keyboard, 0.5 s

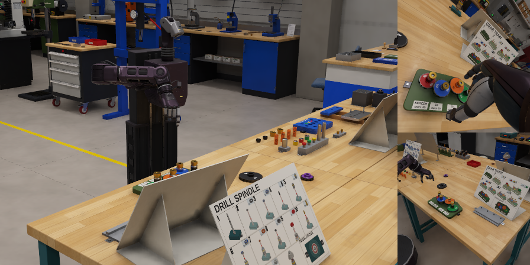R -94 569 2035, 0 100 0, 44 0 -90, 48, tips 13 -2 104, 13 81 105, 5 37 62, -8 34 55, -18 33 50. Base. Camera 1671, 0 29 96, 100 -2 0

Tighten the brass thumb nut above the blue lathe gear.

esc
